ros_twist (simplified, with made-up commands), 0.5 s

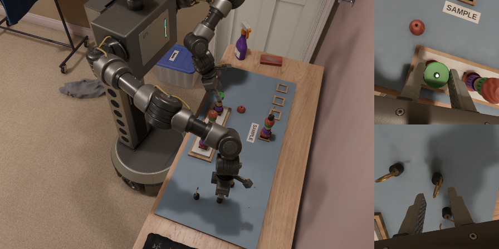R 674 -373 113, 0 1 -100, 35 -94 -1, 34. L 460 12 168, 41 11 -91, 26 -97 0, 35. Camera 825 -878 1236, -31 51 -81, 86 52 0

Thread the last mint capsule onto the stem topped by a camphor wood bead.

right_twist: {linear: {x: 0.000, y: 0.000, z: 0.000}, angular: {x: 0.00, y: 0.00, z: 0.00}}
right_gripper: {position: 0.034}
left_twist: {linear: {x: 0.000, y: 0.000, z: -0.039}, angular: {x: 0.00, y: 0.00, z: 0.00}}
left_gripper: {position: 0.049}
